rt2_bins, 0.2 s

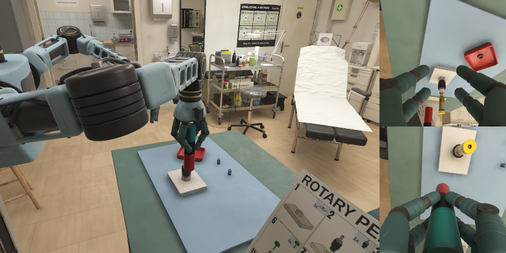R 494 -219 1080, 0 0 -100, 100 9 0, 6, tips 19 -11 131, 19 11 131, -19 13 131, -19 -12 131. L 469 100 1034, 13 -48 -87, 97 26 0, 36, tips 19 26 131, 19 -26 131, -19 -26 131, -19 26 131. Base. Camera 221 -753 1407, 41 81 -41, 89 -45 2

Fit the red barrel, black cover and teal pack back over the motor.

0 137 150 150 126 128 139 255 128 128 128 128 128 128 128 128 128 128 128 128 128 128 128 128 128 128 173 128 128 128 128 128 128 128 128 128 128 128 128 128 128 128
